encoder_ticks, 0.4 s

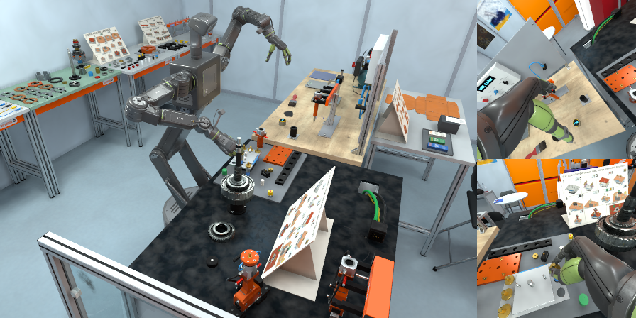R joints 80 96 -104 132 27 -29 116, 418 -307 993, 33 59 -73, 87 -49 0, 0, tips 15 37 124, 16 57 125, 7 45 63, -10 43 56, -22 42 51. L joints -9 136 41 115 114 -66 52, 408 214 1281, 0 0 -100, -100 0 0, 96, tips 15 12 123, 21 -106 124, 4 -106 125, -13 -107 122, -28 -104 102. Torso joints 467. Base. Camera 938 -1598 1834, -32 78 -54, 92 40 3
2957,3135,869,3547,2359,1716,3370,0,15,37,124,16,57,125,7,45,63,-10,43,56,-22,42,51,1950,3593,2515,3352,3340,1297,2638,96,15,12,123,21,-106,124,4,-106,125,-13,-107,122,-28,-104,102,467,0,0,2048

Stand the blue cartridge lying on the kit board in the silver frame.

2948,3121,847,3534,2300,1727,3419,0,16,49,120,18,44,120,7,45,63,-10,43,56,-22,42,51,1950,3593,2515,3352,3340,1297,2638,96,15,12,123,21,-106,124,4,-106,125,-13,-107,122,-28,-104,102,467,0,0,2048
